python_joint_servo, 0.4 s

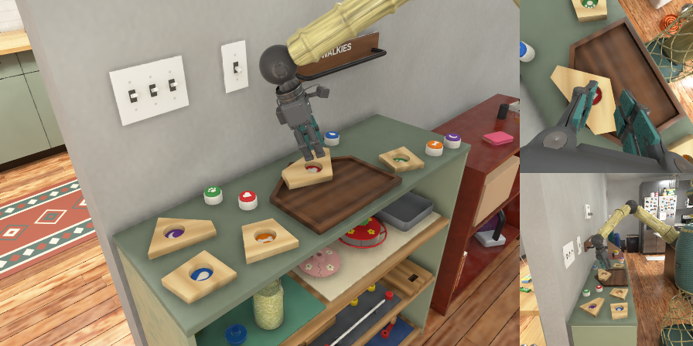R joints 132 15 40 93 -45 -81 11, 725 -101 111, -24 -26 -93, -60 80 -7, 40. Torso joints 573. Base. Camera 199 622 582, 60 -60 -52, -73 -68 -5
arm.servo_j([2.301, 0.264, 0.693, 1.629, -0.785, -1.414, 0.190])
arm.gripper.move(0.040)
torso.move(0.573)
base.move(0.000, 0.000, 0.000)

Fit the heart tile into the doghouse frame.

arm.servo_j([2.285, 0.240, 0.733, 1.646, -1.035, -1.407, -0.239])
